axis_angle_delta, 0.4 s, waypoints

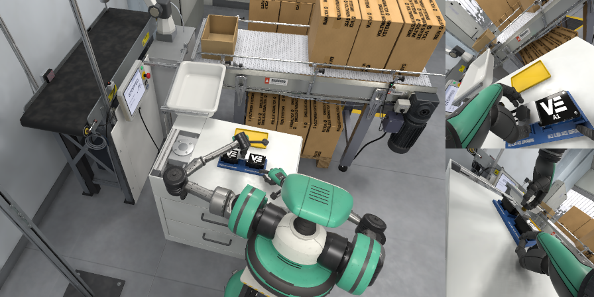R 399 244 -1, 18 29 -94, 49 80 34, 0, tips 32 78 95, 29 110 122, 5 40 64, -10 37 58, -22 37 54. L 435 407 95, -1 -2 -100, -89 -46 2, 45, tips 15 -16 124, 24 -76 125, 6 -76 125, -10 -40 66, -21 -39 60. Base. Camera -559 -17 1433, 56 30 -77, 49 -87 1

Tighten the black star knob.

right position: 0.0 0.0 -0.1; rotation: -0.90 0.44 0.03 0.4; thumb: 0.0 0.0 0.0; index: 0.0 -0.3 0.1; middle: 0.0 0.0 0.0; ring: 0.0 0.0 0.0; little: 0.0 0.0 0.0
left position: 0.1 0.1 0.1; rotation: 0.03 0.00 1.00 48.7; gripper: 3.5; thumb: 0.0 -0.7 0.0; index: 0.0 0.7 0.0; middle: 0.0 0.6 0.0; ring: 0.0 0.0 0.0; little: 0.0 0.0 0.0
base: 0.0 0.0 0.0
